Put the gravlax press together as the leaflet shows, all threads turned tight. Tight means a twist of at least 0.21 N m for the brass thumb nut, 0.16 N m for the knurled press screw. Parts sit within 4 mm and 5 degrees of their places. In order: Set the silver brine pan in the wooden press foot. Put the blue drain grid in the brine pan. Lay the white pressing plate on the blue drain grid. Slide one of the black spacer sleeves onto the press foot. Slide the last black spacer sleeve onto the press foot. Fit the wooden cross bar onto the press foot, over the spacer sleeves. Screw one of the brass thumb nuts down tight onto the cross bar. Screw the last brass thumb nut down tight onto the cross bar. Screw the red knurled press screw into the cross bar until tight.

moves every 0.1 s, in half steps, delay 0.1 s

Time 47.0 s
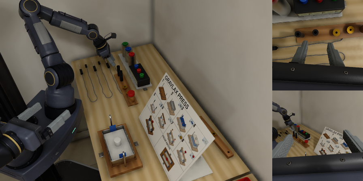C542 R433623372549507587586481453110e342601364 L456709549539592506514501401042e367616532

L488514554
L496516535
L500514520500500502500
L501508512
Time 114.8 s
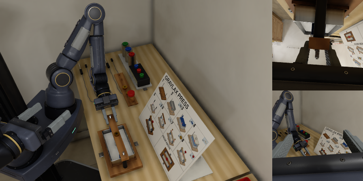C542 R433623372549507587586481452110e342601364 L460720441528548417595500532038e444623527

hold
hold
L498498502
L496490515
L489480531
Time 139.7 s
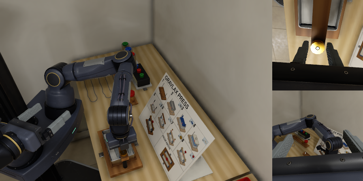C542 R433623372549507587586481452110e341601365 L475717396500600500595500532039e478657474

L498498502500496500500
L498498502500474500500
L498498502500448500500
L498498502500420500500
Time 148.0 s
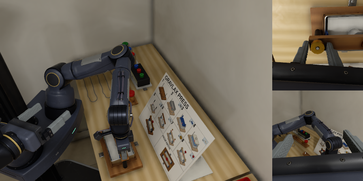C542 R433623372549507587586481452110e341601365 L475717396500600499470500595038e475649474

L500498502502394500500e491482495
L498500502502394500500
L498498502500394498500e491482495
L498498502500394498500
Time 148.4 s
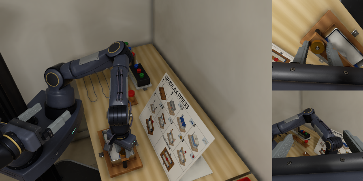C542 R433623372549507587586481452110e341601365 L475717396500600500416500554038e473645473

L498500502500394500500
L500498500500394500500
L500498502500394500500e489482493
L498498502500394500500
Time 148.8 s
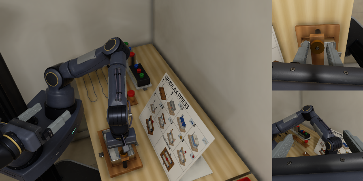C542 R433623372549507587586481452110e341601365 L475717396501600500402501480038e470639471

L498498502500396500500
L498498502500396498500e485478492
L498498502500394498500
L498500502500398500500
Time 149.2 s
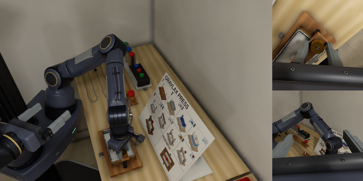C542 R433623372549507587586481452110e341601365 L475717396501600501453501412038e467635470

L498498502500414500500e487486493
L498498502500434500500
L498500502500462500500
L498498502
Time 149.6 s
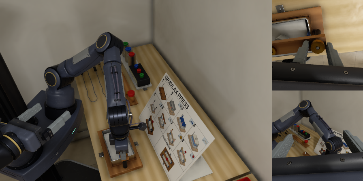C542 R433623372549507587586481452110e341602365 L475717396500600501509501400038e464631468

hold
L500498502500502500482
hold
hold
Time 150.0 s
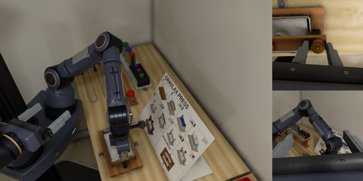C542 R433623372549507587586481452110e341602365 L475717396500600501520501402038e464631468

hold
hold
hold
L498500502498504500500
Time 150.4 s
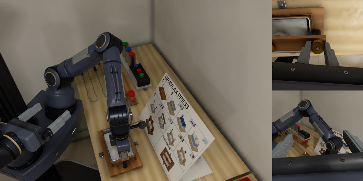C542 R433623372549507587586481452110e341602365 L475717396500600501519501402027e464631468

L498500502498524500492
L498500502500552500500
L498500502500580500500e515518508
L498500502498600500500
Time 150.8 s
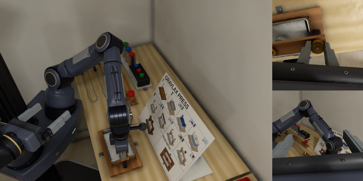C542 R433623372549507587586481452110e341602365 L475717396500600501501501400027e465632468

L498500502498610500500
L498500502498612500500e519528512
L498500502500612500500
L498500502500612502500
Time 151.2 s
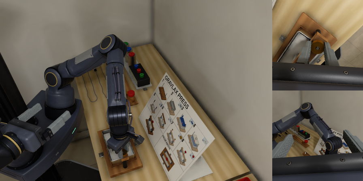C542 R433623372550507587586481452110e341601365 L475717396501600500431501428027e468636470

L498500502500612502500e519530508
L498500502500610502500
L498500502500614502500
L498500502500612502500e515530506
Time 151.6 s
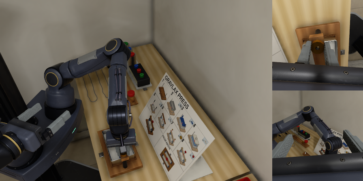C542 R433623372550507587586481452110e341601365 L475717396501600500400501492027e472642472

L498500502500614502500
L498500502500612502500
L498500502500610502500e512530503
L498500502500614502500
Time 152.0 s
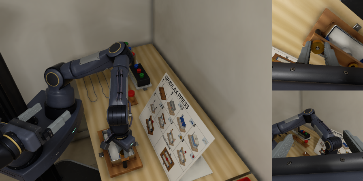C542 R433623372550507587586481452110e341601365 L475717396501600499433501574027e474647473

L498500502500612502500
L498500502500612500500e508524499
L498500502500612500500
L498500502500612500500e508524499
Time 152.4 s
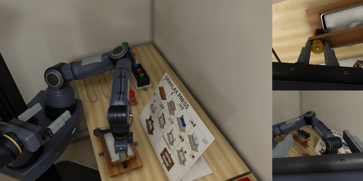C542 R433623372550507587586481452110e341601365 L475717396500600499510501599027e476652474

L498500502500612500500
L498500502500610500500e506520497
L498500502500592500500
L498498502500570500500
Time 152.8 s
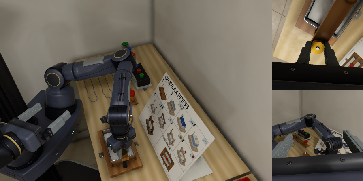C542 R433623372549507587586481452110e341601365 L475717396500600500579500562027e478656474

L498498502500538500500
L498498502500514500500
hold
hold
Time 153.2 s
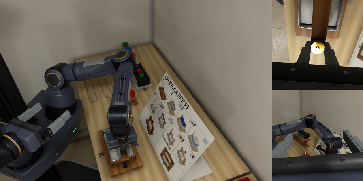C542 R433623372549507587586481452110e341602365 L475717396500600500595500532027e478657474

L498498502500500500511
L498498502500496500500e502506498
L498498502500476500500e502504498
L498498502500452500500
L498500502500424500500
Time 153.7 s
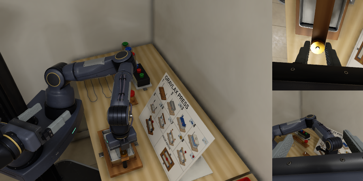C542 R433623372549507587586481452110e341601365 L475717396500600500590500543038e478658474

L498500500500404500500e496488498
L498498502500394500500
L498498502500394500500
L498498502500394500500e494482499
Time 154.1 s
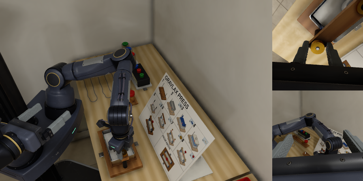C542 R433623372549507587586481452110e341601365 L475717396500600500542501591038e477654474

L498498502500394500500
L500500502500392500500e494484497
L500498502500394500500
L498498500500394500500e493482495
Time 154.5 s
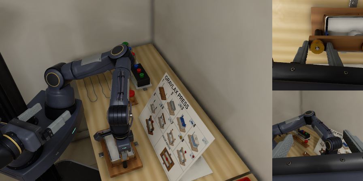C542 R433623372549507587586481452110e341601365 L475717396500600499466500594038e476650474

L498498502500396500500
L498498502500392500500
L498498502500392500500e489480493
L498498502500394500500
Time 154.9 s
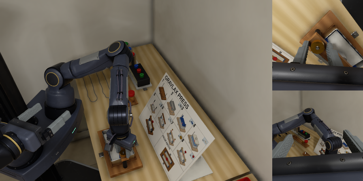C542 R433623372549507587586481452110e341601365 L475717396500600499414500552038e474645473

L500500502500396500500
L498498502500396500500e489480491
L498498502502392500500
L498500502500394500500
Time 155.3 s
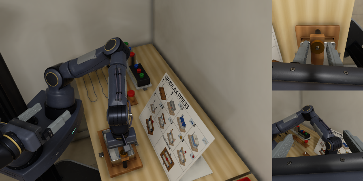C542 R433623372549507587586481452110e341601365 L475717396500600500403500476038e471640472

L500498502500396500500e487480491
L498498502500396500500
L498498502500392500500e487482491
L498498502500396500500
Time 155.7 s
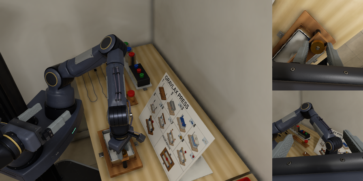C542 R433623372549507587586481452110e341601365 L475717396500600500456500410038e468635470

L498498502500398500500
L498498502500412498500e487482491
L498498502500436498500
L498500502500462500500
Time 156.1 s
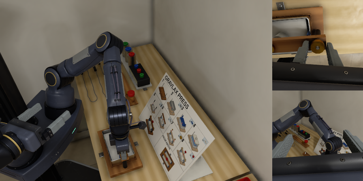C542 R433623372549507587586481452110e341601365 L475717396500600500522500402038e465631468

hold
hold
L500498502500502500482
hold
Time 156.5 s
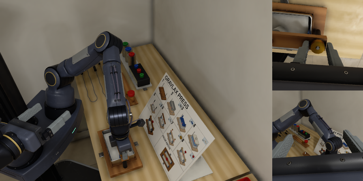C542 R433623372549507587586481452110e341601365 L475717396500600501532500405038e464630468

L498498502500500500500
hold
hold
hold
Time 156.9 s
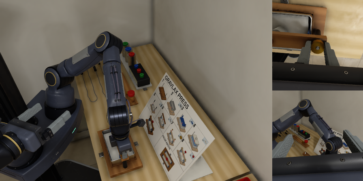C542 R433623372549507587586481452110e341601365 L475717396500600501532501405027e464630468

L498498502500504500500
L498498502500524500492
L498498502500550500500
L498498502500578500500e515520508
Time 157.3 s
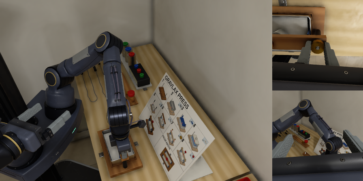C542 R433623372549507587586481452110e341601365 L475717396500600501520501402027e464631468

L498498502500596500500
L498498502500604500500
L498498502500608500500e519526510
L498498502500606500500
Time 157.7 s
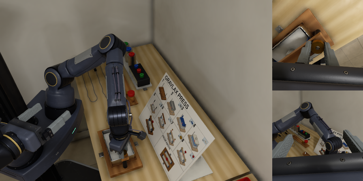C542 R433623372549507587586481452110e341601365 L475717396501600501461501408027e467634470

L498498502500608502500
L498498502500608502500e515526508
L498498502500608502500
L498498502500606502500
